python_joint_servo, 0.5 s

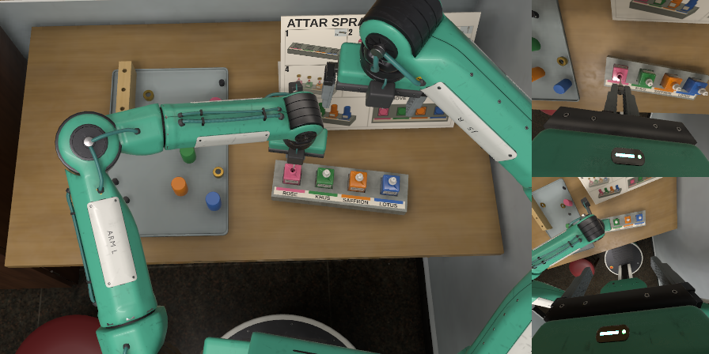R joints 143 15 -98 69 -42 112 -120, 490 -46 561, 0 1 -100, 0 -100 -1, 110. L joints 112 22 -109 101 109 -77 72, 549 47 149, -1 1 -100, -1 -100 -1, 11. Torso joints 523. Base. Camera 101 60 1344, 32 3 -95, 11 -99 0
right.servo_j([2.502, 0.260, -1.716, 1.209, -0.740, 1.956, -2.086])
right.gripper.move(0.110)
left.servo_j([1.957, 0.392, -1.904, 1.763, 1.896, -1.345, 1.258])
left.gripper.move(0.011)
torso.move(0.523)
base.move(0.000, 0.000, 0.000)

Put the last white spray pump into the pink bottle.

left.servo_j([1.943, 0.397, -1.911, 1.773, 1.879, -1.333, 1.264])
left.gripper.move(0.007)
